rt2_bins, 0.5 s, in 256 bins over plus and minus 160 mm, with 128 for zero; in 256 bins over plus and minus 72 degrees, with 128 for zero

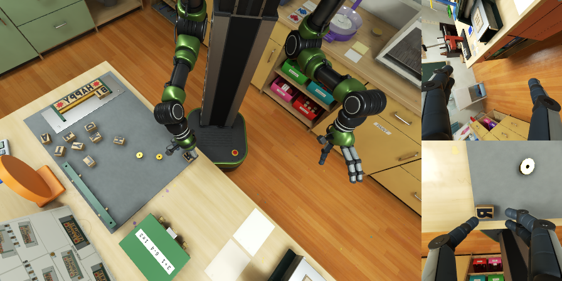R 372 -221 70, -1 -1 -100, -67 -74 2, 46, tips 0 -32 145, 12 31 146, -12 31 147. L 495 296 251, 77 14 -62, -61 -10 -78, 126, tips 0 75 145, 12 -74 147, -12 -74 147. Base. Camera 679 -203 869, -41 10 -91, 2 99 10

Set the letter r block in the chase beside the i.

0 131 132 128 128 128 125 163 128 128 128 128 128 128 128 128 128 128 128 128 128 128 128 0 128 128 128 128 128 128 128 128 128 128 128 128
